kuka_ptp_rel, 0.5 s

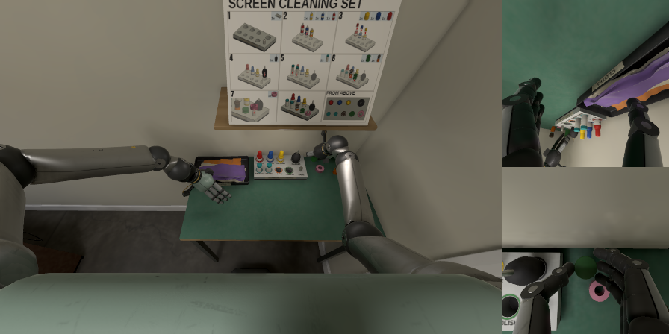R joints 24 10 6 69 -21 -62 99, 714 -336 72, 50 -1 -86, 7 -100 5, 32, tips 0 -25 145, 23 21 146, 0 25 147, -23 21 147. L joints 76 49 -112 104 -32 -11 -13, 517 150 94, 23 -39 -89, 85 52 -1, 126, tips 0 75 145, 23 -74 147, 0 -74 147, -23 -74 147. Torso joints 868. Base. Head 0 54. Camera 129 0 784, 58 0 -81, 0 -100 0

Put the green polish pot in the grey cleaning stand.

R: PTP_REL {A1 -6.85, A2 -3.55, A3 1.58, A4 16.55, A5 -1.80, A6 -9.70, A7 2.47}
R: GRIP(16.3)
R: SET_thumb({thumb_x 0.0, thumb_y 2.9, thumb_z -0.6})
R: SET_index({index_x 0.0, index_y -1.6, index_z 0.0})
R: SET_ring({ring_x 0.0, ring_y -0.9, ring_z -1.3})
